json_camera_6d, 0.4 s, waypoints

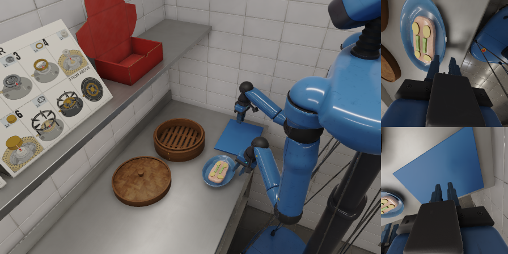R 293 -41 1662, -3 75 66, 66 -49 58, 17. L 238 218 1420, -32 62 71, 84 53 -9, 26. Base. Camera 1155, -1 -77 -64
{"right": {"position": [0.293, -0.041, 1.662], "rotation": [-0.753, -0.453, 0.478, 0.658, -0.486, 0.575], "gripper": 0.017}, "left": {"position": [0.238, 0.218, 1.420], "rotation": [0.436, -0.572, 0.694, 0.841, 0.535, -0.087], "gripper": 0.026}, "base": [0.000, 0.000, 0.000]}

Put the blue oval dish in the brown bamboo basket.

{"right": {"position": [0.292, -0.040, 1.661], "rotation": [-0.752, -0.452, 0.479, 0.658, -0.486, 0.575], "gripper": 0.017}, "left": {"position": [0.220, 0.251, 1.463], "rotation": [0.435, -0.575, 0.693, 0.843, 0.531, -0.087], "gripper": 0.026}, "base": [0.000, 0.000, 0.000]}
